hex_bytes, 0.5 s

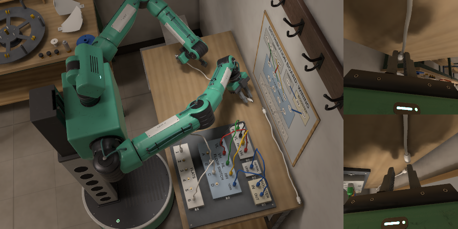R 242 1511 938, 49 76 -43, 66 0 75, 28. L -89 1504 1209, -49 75 44, -67 0 -74, 13. Base. Camera 1542, -7 87 49, 100 9 0

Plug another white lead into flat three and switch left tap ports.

8D28E29237E17FE7B6BE67FC805801800800800FF4800800800
